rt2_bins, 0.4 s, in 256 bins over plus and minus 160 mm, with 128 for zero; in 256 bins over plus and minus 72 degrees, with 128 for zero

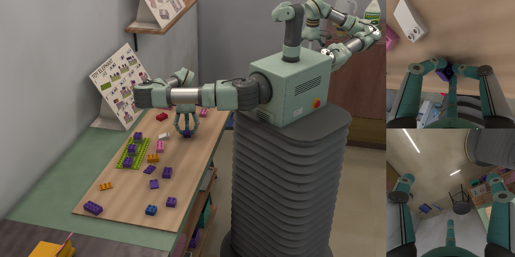R 261 -429 238, 0 0 -100, 37 93 0, 142, tips 0 -82 147, 71 41 147, -71 41 147. L 369 236 32, -21 15 -97, 75 -61 -26, 21, tips 0 12 141, 20 -5 144, -22 -7 144. Base. Camera -963 1225 1056, 68 -52 -52, -62 -78 -3

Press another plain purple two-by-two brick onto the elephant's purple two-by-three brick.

0 128 128 128 128 128 128 0 128 128 128 128 128 128 128 128 128 128 128 129 128 128 128 244 128 128 128 128 128 128 128 128 128 128 128 128
